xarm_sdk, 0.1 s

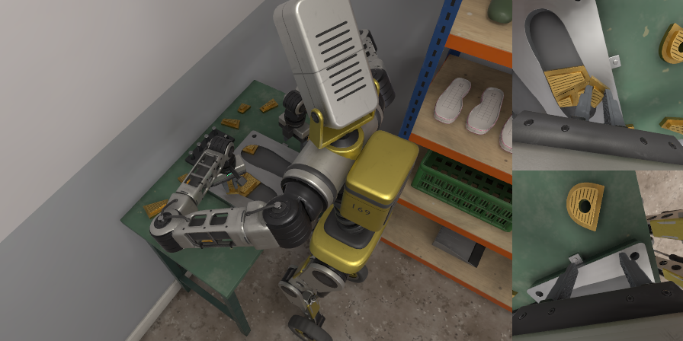R 275 -200 62, 0 1 -100, -97 25 0, 71. L 363 68 76, 0 1 -100, 53 85 1, 20. Base. Camera -154 539 1169, 36 -43 -83, -83 -55 -8
right.set_servo_cartesian([275.2, -200.1, 62.2, -179.9, 0.4, -104.4])
right.set_gripper_position(551)
left.set_servo_cartesian([362.8, 67.7, 76.1, 179.7, -0.3, 148.2])
left.set_gripper_position(151)
base.move(0.0, 0.0, 0.0)

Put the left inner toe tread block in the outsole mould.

right.set_servo_cartesian([262.0, -248.4, 62.4, -179.7, 0.0, -84.5])
left.set_servo_cartesian([387.0, 28.4, 76.3, 180.0, 0.0, 171.2])
left.set_gripper_position(107)
base.move(-0.3, 0.0, 0.0)
